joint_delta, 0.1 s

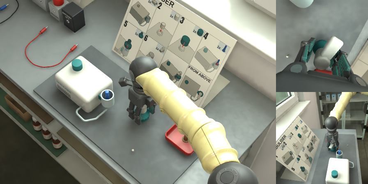R joints 111 21 67 95 109 74 -14, 753 37 45, -1 0 -100, 99 -15 -1, 52. Torso joints 427. Camera 82 -449 1366, 45 34 -82, 61 -79 1

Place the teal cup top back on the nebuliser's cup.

R511507534493510542306490
